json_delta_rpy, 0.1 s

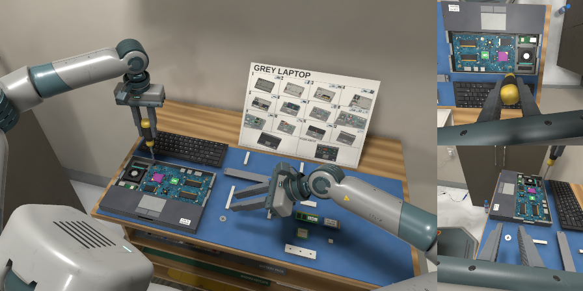R 467 -183 940, 15 78 -61, 98 -19 -1, 32. L 655 100 1003, 0 0 -100, 1 100 0, 29. Base. Camera -56 -180 1696, 69 6 -72, 8 -100 0

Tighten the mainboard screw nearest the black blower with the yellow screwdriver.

{"left": {"position": {"x": 0.0, "y": 0.8, "z": -0.1}, "rotation": {"roll": -0.1, "pitch": 0.0, "yaw": 11.6}, "grip": 0.15}}
